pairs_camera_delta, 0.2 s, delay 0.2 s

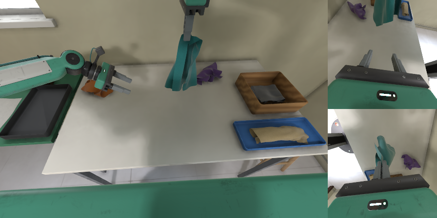R 72 -231 430, 0 60 80, -6 -80 60, 3. L -156 -101 592, 81 31 49, 6 80 -60, 58. Head -3 53. Camera 576, 0 -60 -80

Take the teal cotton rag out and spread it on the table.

R: position x=+0 y=+0 z=+0 grip=-2
